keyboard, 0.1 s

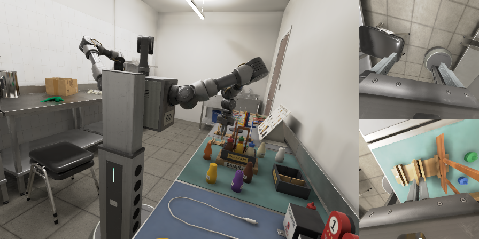R 337 383 1133, 0 100 1, 92 0 -38, 4. L -504 226 1525, 0 100 0, 93 0 -37, 110. Base. Camera 462, 3 27 96, 99 -10 0

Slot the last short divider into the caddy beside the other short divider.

R> a5 r19 s10 e3 x4
